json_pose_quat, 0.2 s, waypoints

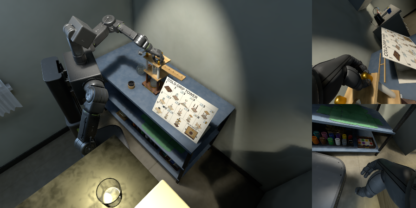R 53 -296 476, -18 36 -91, 91 -28 -30, 34, tips 12 16 105, 20 63 105, 6 62 105, -8 34 55, -18 33 50. L 557 21 1099, 21 -13 -97, -78 58 -24, 14, tips 13 -26 104, 20 -51 106, 5 -54 105, -9 -36 47, -18 -35 43. Base. Camera 47 -923 1952, 30 55 -78, 90 -43 4
{"right": {"position": [0.053, -0.296, 0.476], "rotation": [0.205, -0.801, -0.562, -0.030], "gripper": 0.034, "thumb": [0.012, 0.016, 0.105], "index": [0.020, 0.063, 0.105], "middle": [0.006, 0.062, 0.105], "ring": [-0.008, 0.034, 0.055], "little": [-0.018, 0.033, 0.050]}, "left": {"position": [0.557, 0.021, 1.099], "rotation": [0.065, -0.448, 0.885, -0.105], "gripper": 0.014, "thumb": [0.013, -0.026, 0.104], "index": [0.020, -0.051, 0.106], "middle": [0.005, -0.054, 0.105], "ring": [-0.009, -0.036, 0.047], "little": [-0.018, -0.035, 0.043]}, "base": [0.000, 0.000, 0.000]}

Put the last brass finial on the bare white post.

{"right": {"position": [0.053, -0.295, 0.476], "index": [0.020, 0.062, 0.105], "ring": [-0.008, 0.033, 0.056], "little": [-0.017, 0.033, 0.050]}, "left": {"position": [0.557, 0.021, 1.097], "rotation": [0.065, -0.449, 0.885, -0.105], "gripper": 0.000, "thumb": [0.013, -0.032, 0.102], "index": [0.020, -0.048, 0.104], "middle": [0.005, -0.052, 0.104], "ring": [-0.009, -0.036, 0.046]}}
